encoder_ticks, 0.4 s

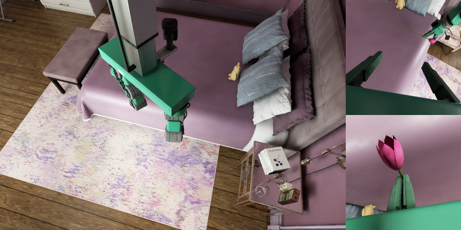R joints -41 -29 36 84 17 -78 35, 356 42 96, 37 20 -91, -48 88 0, 4. L joints 78 -58 47 105 117 -152 139, 205 352 249, 64 -52 -57, -65 -76 -3, 104. Torso joints 233. Base. Camera -442 -641 1648, 36 34 -87, 70 -72 0
1585,1713,2452,3003,2237,1163,2444,4,2936,1387,2581,3245,3379,315,3624,104,233,0,0,2048

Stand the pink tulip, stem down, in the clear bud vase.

1603,1670,2486,3060,2267,1104,2442,5,2936,1388,2581,3246,3379,316,3623,104,233,0,0,2048
